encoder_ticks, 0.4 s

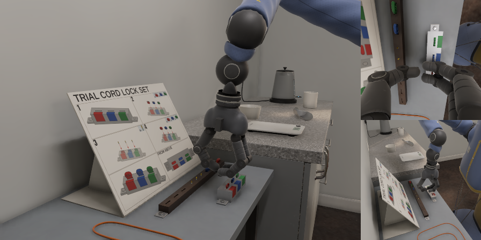R joints 120 -2 -105 122 -65 13 20, 489 186 57, 11 -1 -99, -97 -24 -10, 3, tips 0 -13 158, 15 12 159, -15 12 160. Torso joints 516. Camera 47 806 334, 67 -72 -18, -73 -69 1
3419,2030,857,3441,1309,2193,2275,3,0,-13,158,15,12,159,-15,12,160,516

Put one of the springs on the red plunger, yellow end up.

3439,2013,834,3431,1333,2139,1963,5,0,-14,159,15,12,160,-15,13,160,516
